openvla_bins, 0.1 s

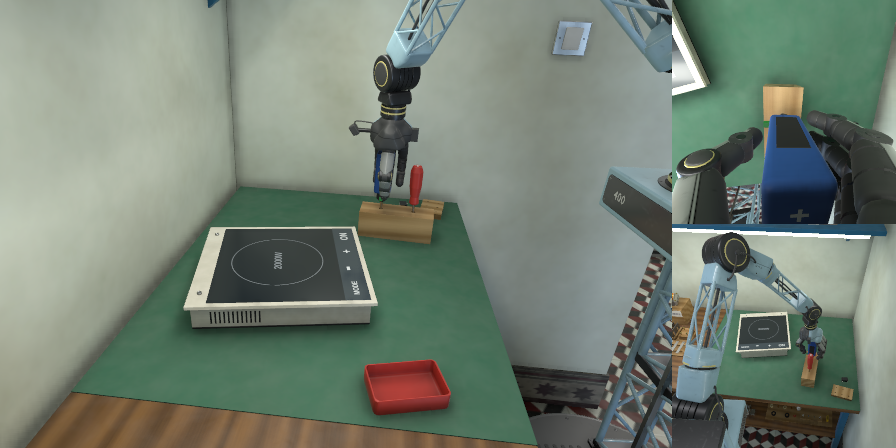R 130 -103 1194, -3 86 51, 21 -49 85, 56, tips 0 -41 176, 30 38 178, 0 38 178, -30 38 178. Base. Camera 557, 4 -90 -43

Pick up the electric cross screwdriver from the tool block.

128 128 128 128 128 128 93 128 129 128 128 128 128 128 128 128 128 127 128 128 128 128
